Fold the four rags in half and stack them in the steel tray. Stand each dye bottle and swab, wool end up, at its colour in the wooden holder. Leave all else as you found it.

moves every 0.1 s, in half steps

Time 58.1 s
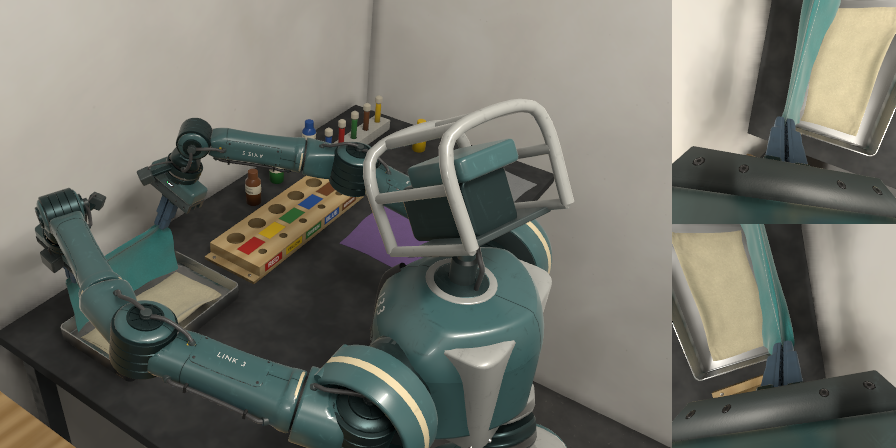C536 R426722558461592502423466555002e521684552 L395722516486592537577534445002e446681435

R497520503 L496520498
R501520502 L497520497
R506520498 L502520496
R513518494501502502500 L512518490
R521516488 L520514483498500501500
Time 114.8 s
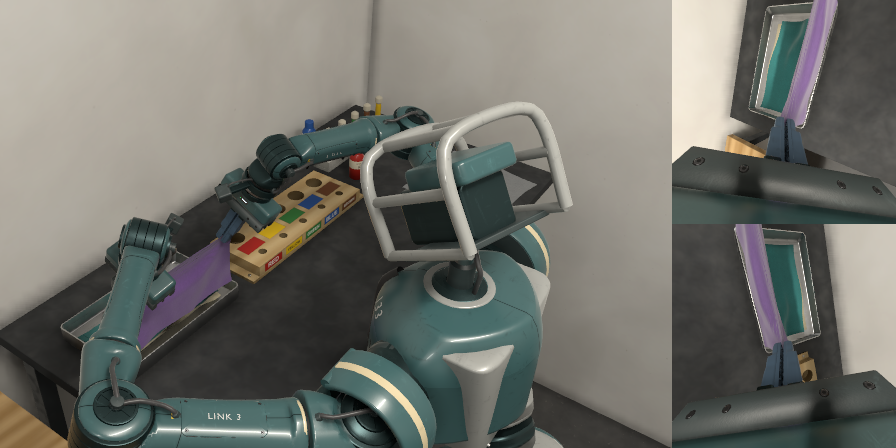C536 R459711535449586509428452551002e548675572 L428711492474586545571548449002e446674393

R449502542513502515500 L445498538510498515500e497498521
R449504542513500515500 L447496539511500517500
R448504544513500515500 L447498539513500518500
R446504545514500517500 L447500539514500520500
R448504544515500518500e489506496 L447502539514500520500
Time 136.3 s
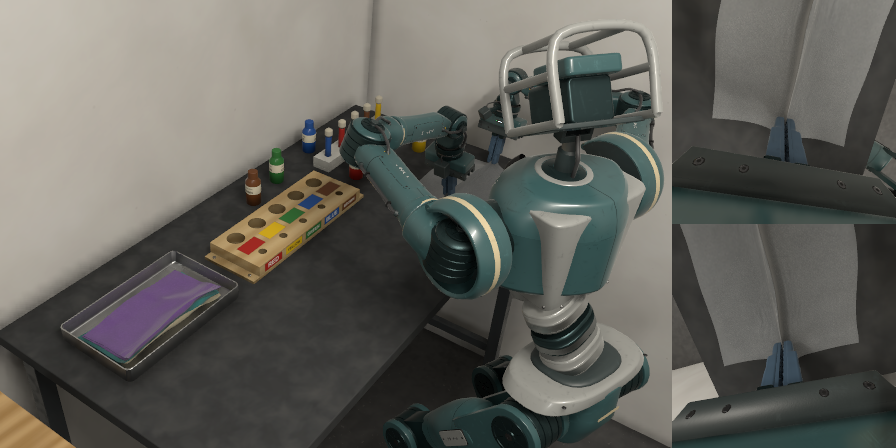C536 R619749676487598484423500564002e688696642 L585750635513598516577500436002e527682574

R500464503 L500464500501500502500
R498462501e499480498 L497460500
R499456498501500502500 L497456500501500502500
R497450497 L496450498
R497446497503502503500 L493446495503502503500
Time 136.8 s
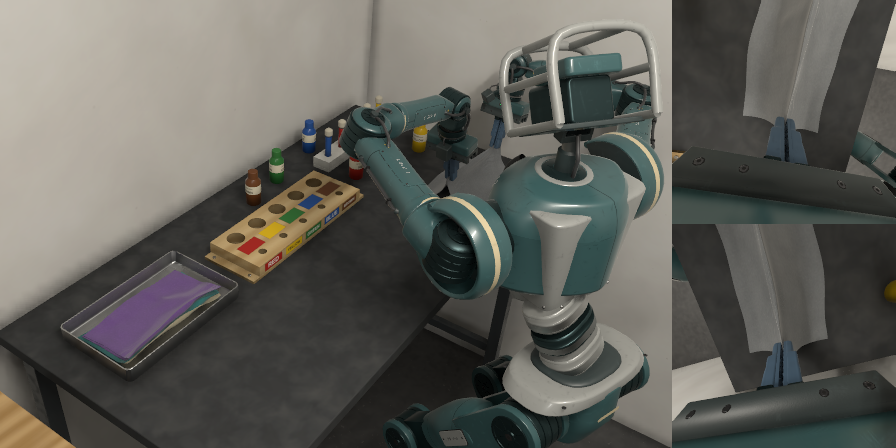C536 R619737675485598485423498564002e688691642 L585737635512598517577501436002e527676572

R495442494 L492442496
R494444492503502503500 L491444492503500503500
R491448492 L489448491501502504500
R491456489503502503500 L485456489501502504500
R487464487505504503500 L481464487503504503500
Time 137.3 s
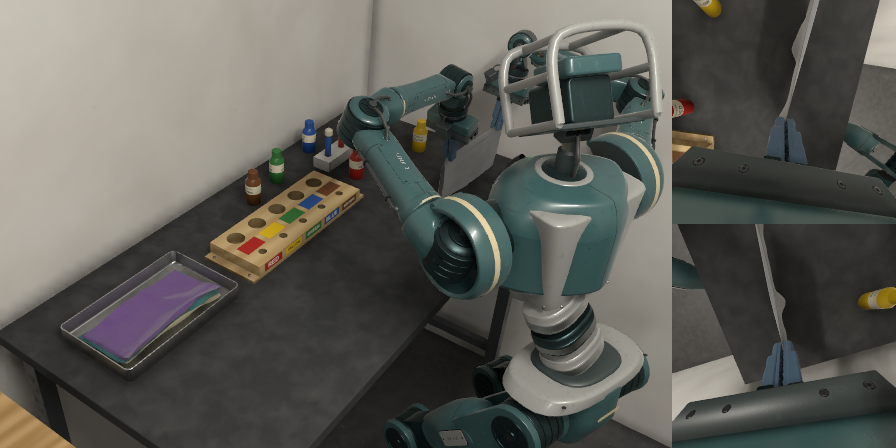C536 R617724673482598487424495565002e688687642 L582724633510598519576505435002e525668568

R479470481505504503500 L475470482504506505500e480474475
R471474475504506505500 L464472478504504505500
R463474468504506505500 L454476473504504505500
R458476462504506505500 L449478470504506505500
R453480459505506503500 L443480466502506506500
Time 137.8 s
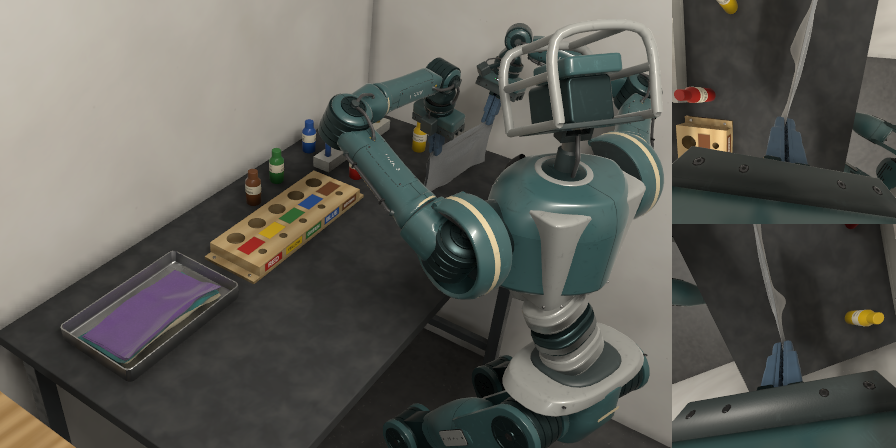C536 R607716664478597493428489569002e687685642 L570716625507597523572511431002e516663559

R451484457507506505500 L442482465502506506500
R451486457505506506500e483484504 L442484465505506506500
R453488456504508505500 L442488465505506506500
R454494458504508505500 L445492468504506505500
R456498463505506503500 L446496470502506506500
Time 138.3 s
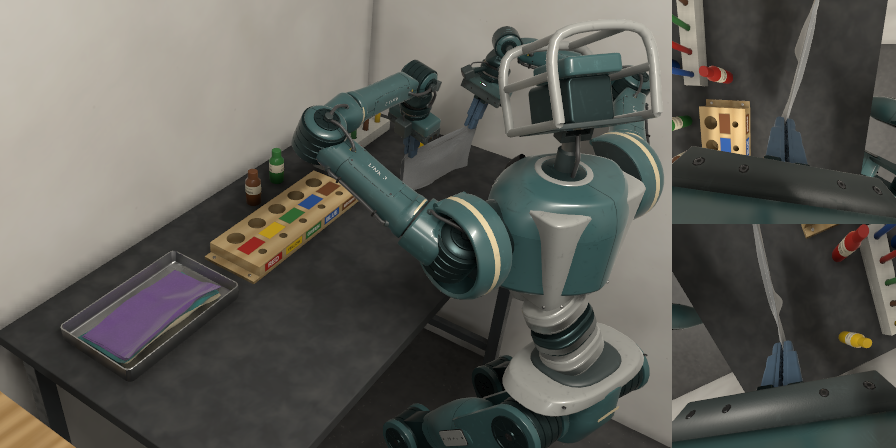C536 R594712652473596498433482573002e681681644 L555712616504596528567518428002e505663546

R456498463505506503500 L447498471502508506500
R458498462505508503500 L447498471504508505500
R456500463505508503500 L449498473503506503500
R458500465505506503500 L449500473503506503500
R458500465505506503500 L449500473504506505500e475508448
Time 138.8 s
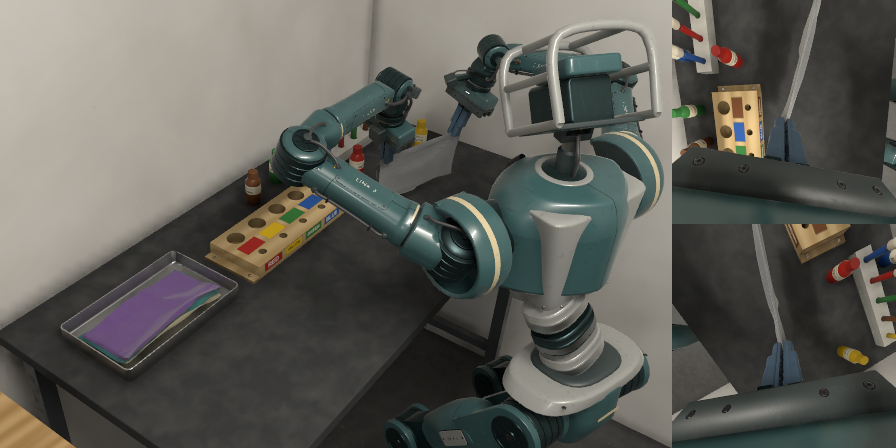C536 R582712641470595505439477575002e672679646 L541712608503595531561523424002e496666533

R459500466504508505500 L450498474504506505500e479506450
R462500470504506505500 L454498476504506505500
R464500473504506502500e466482500 L456500479503506503500
R467500476504506502500 L459500482503504503500
R470500476504506502500 L462498482503504503500
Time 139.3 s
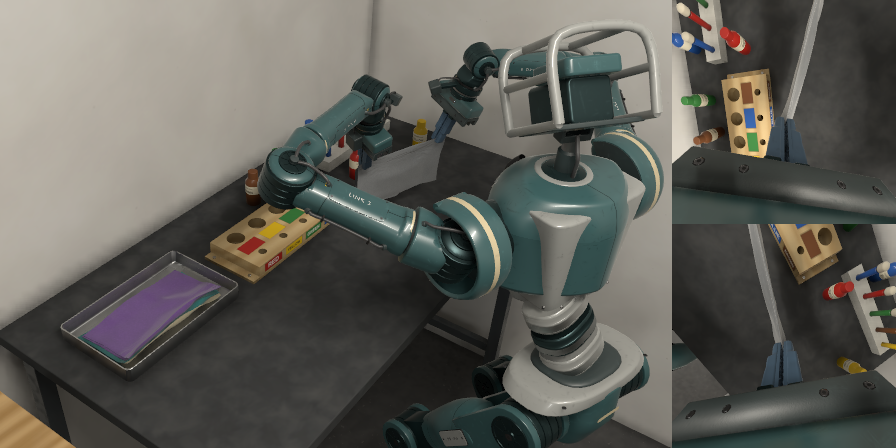C536 R572711633467594510444473578002e662675646 L529712602502594534556527422002e491669520

R474502478504504502500 L465498483503504503500
R475502479504504502500 L467500486503502503500
R477500482 L471500487503502503500
R480500485501504502500 L474500488
R483502488501504502500 L477500491500502503500
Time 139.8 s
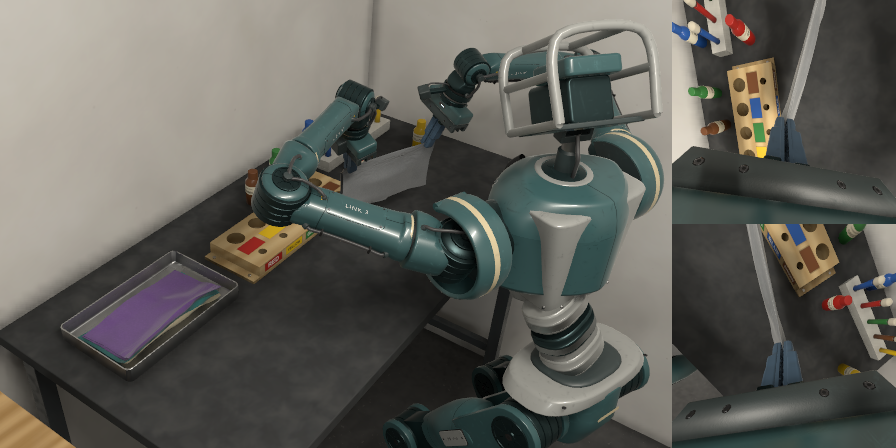C536 R565711627466593512447470579002e654673645 L522712598501593536553530421002e489673512

R487502490503502500500 L481500493500502503500
R493502495
hold
L498498501500500500500
hold
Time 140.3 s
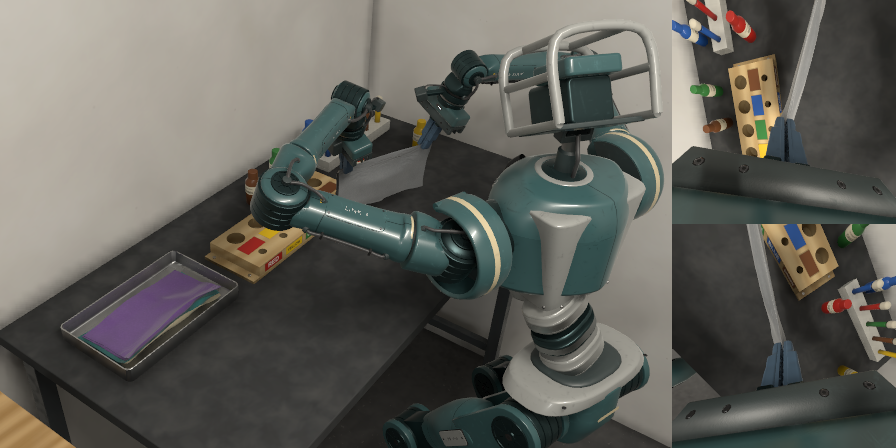C536 R564711626466593513447469579002e652672645 L520711597501593537552531420002e488674510

hold
hold
hold
B500502501
B499505503
B498509505
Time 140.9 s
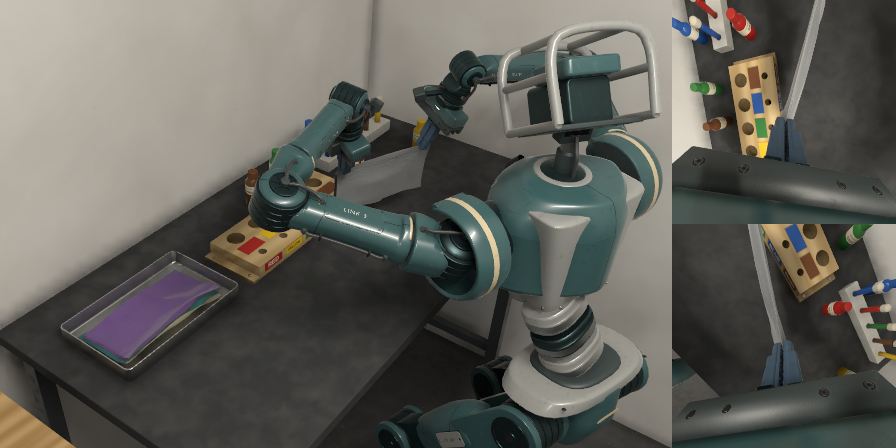C536 R562711625465593513447469579002e651672645 L519712595501593537553531421002e488674509

B498512506
B498515508
B497518510
B496522512
B496524513
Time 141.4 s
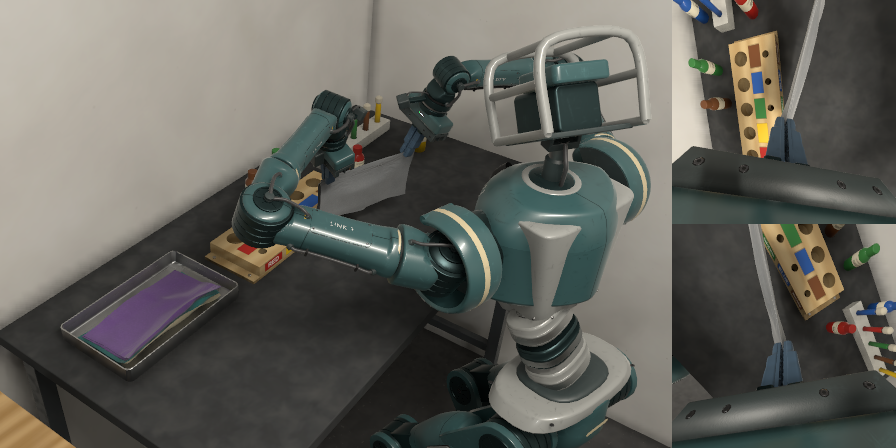C536 R552711615465593512444469577002e640672639 L509711584499593537556531423002e482674498

B496526514
B495529515
B495531517
B495533518
B494534519
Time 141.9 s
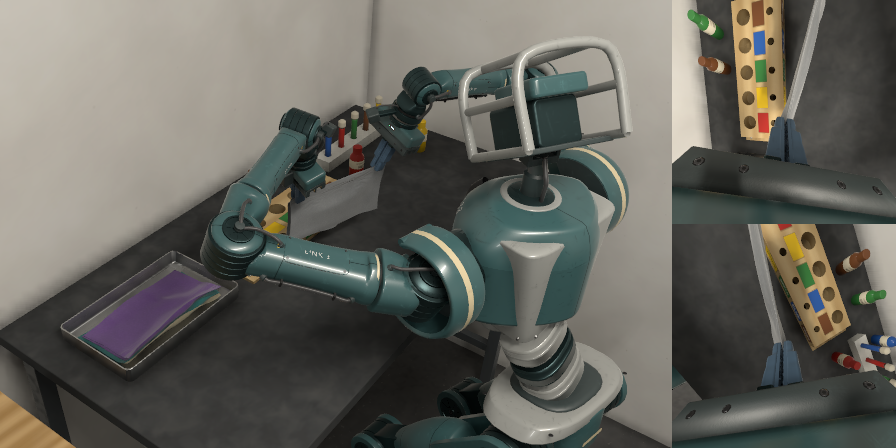C536 R534711599464593510439469573002e621672629 L493712565497593536560531426002e472674478

B494536519
B494537520
B493537521
B493537521
B493538520
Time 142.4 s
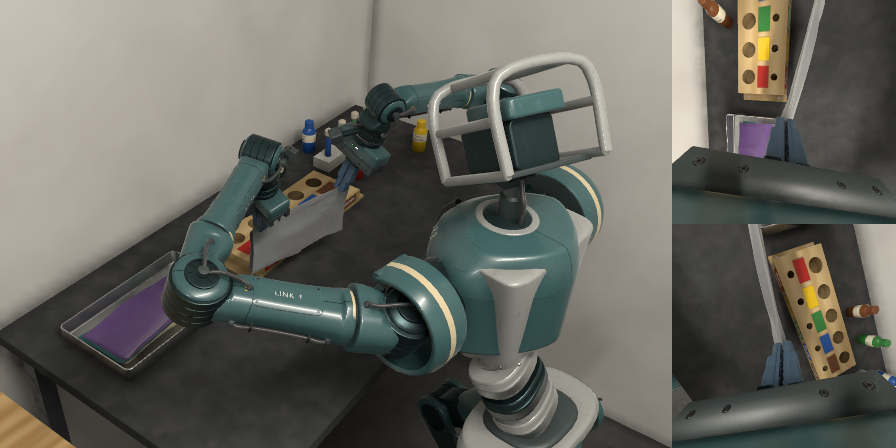C536 R514711577464593507434469568002e599672614 L476711540494593536566531431002e462674452

B494538520
B494537520
B494536520
B494536520
B494534519
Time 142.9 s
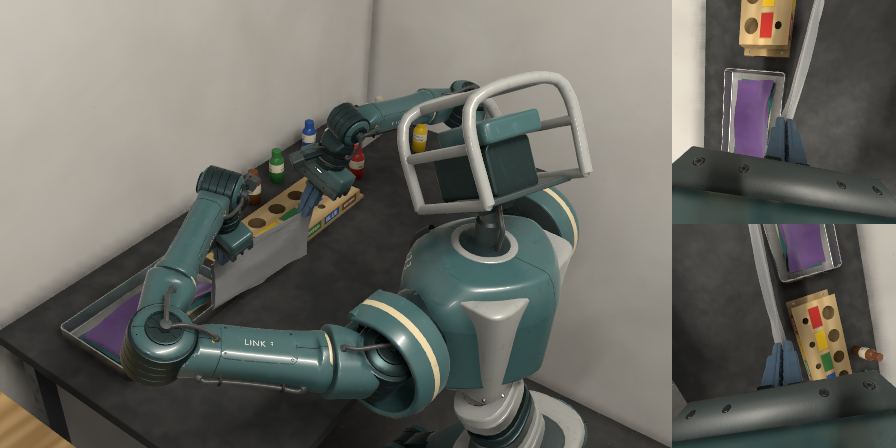C536 R496711554463593504428469563002e578672597 L461712514492593536571531437002e454674425

B494532518
B495530516
B495529515
B496526514
B496523513
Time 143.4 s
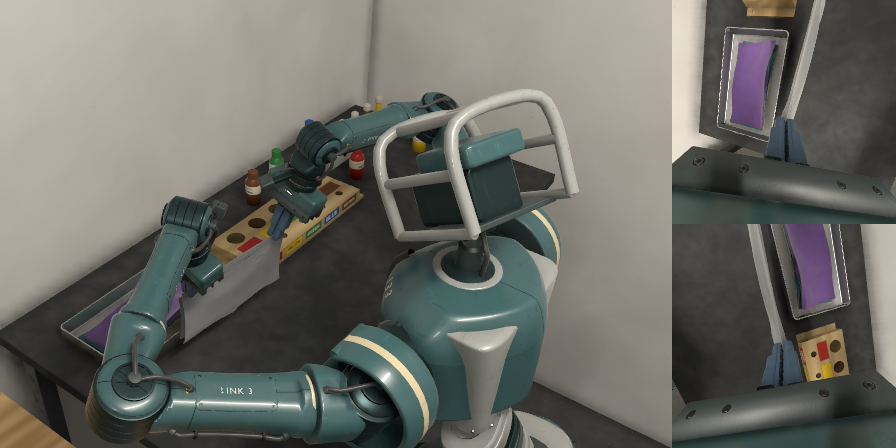C536 R483711535463593502425469558002e562672582 L451712493489593535575531441002e449674403

L498500501 B497520511
B497518510
B497515508
B498512506
B499508504
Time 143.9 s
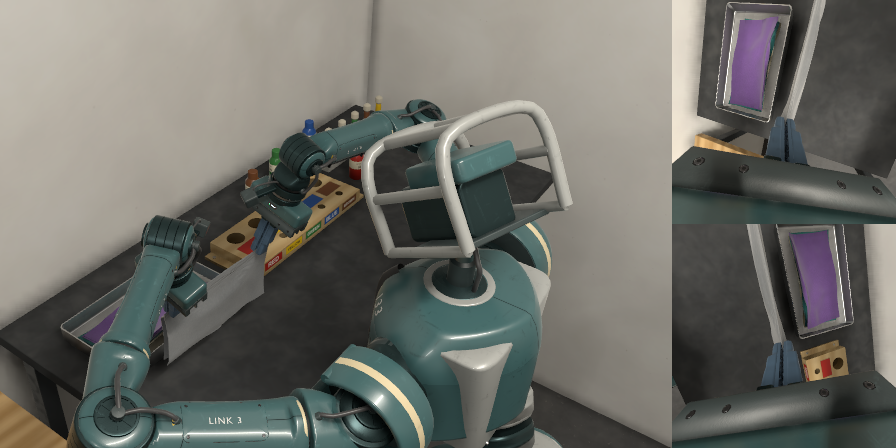C536 R477711525463593501423469556002e553672574 L446712483488593535576531443002e447674390

B500504503
hold
hold
R500500500500500500500 L500500500500500500500
hold
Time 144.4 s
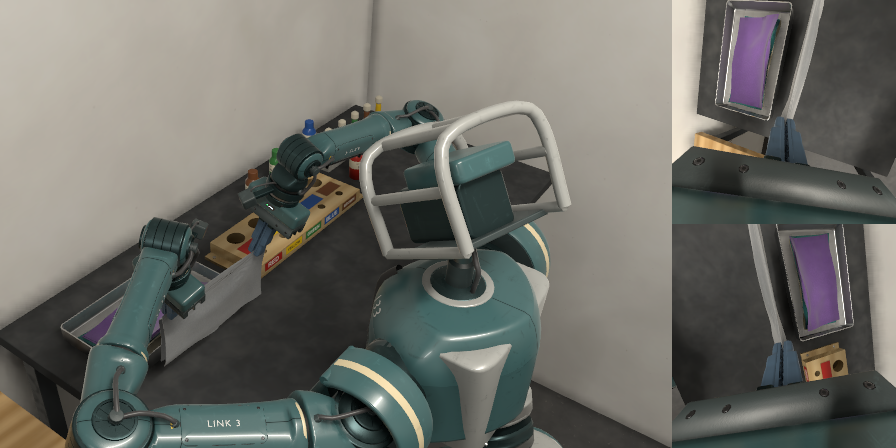C536 R476711524463593500423469556002e552672573 L446712481488593535577531443002e447674389

hold
hold
hold
hold
hold
hold
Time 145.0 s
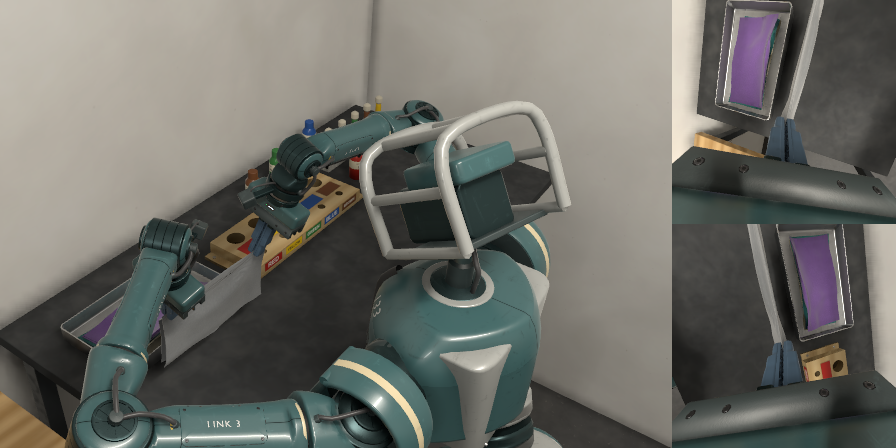C536 R476711524463593500423469556002e552672573 L445712481488593535577531443002e447674389

R494502508501500502500 L491500508501498502500
R483502514503500503500 L482498513502498506500
R474502519507500505500 L474498516504500507500
R471500522508500506500 L468498521506500508500
R465500527508500509500 L464498525508498509500
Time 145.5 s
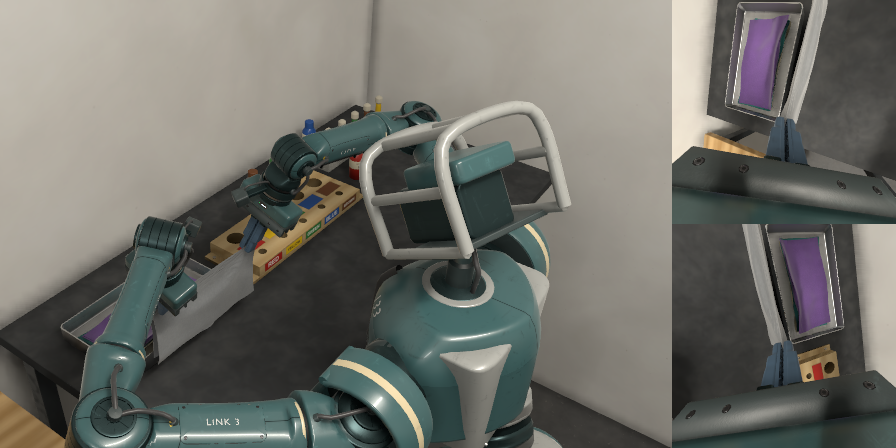C536 R472711526460591503424465555002e551673572 L441711484485592537575535444002e446674390

R459500532508500509500 L456498529507498512500
R454500536509500511500 L452498533507498512500
R448502538510500512500 L449498535509498514500
R447502539512500514500 L445498538510498515500
R448500541512500514500 L445498538510498515500e495500519
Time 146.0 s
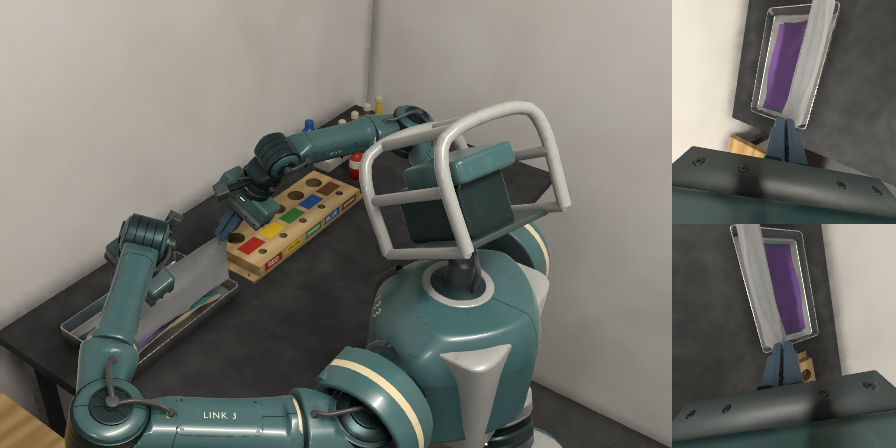C536 R458710536449586510429452551002e547674572 L428711493474586544571548449002e444676395

R448500541513500515500 L445498538511498517500e497498518
R448500541513500515500 L444496539513498518500
R446502542513500515500 L444498539513500518500
R446502542514500517500 L445500540513500518500
R448504544515500518500 L445502540513500518500
